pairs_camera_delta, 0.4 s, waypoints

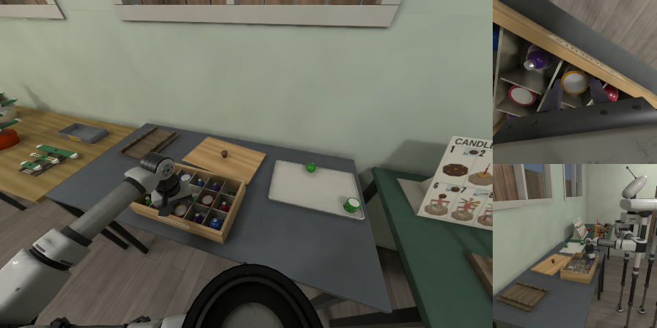R -238 167 596, 0 72 69, -91 28 -30, 44. Base. Camera 582, 0 -72 -70

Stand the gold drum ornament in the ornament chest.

position x=+0 y=-13 z=-13 rotation rx=-0.4 ry=+0.0 rz=+0.0 grip=+3 | base forward=+0 left=+0 turn_left=+0.0
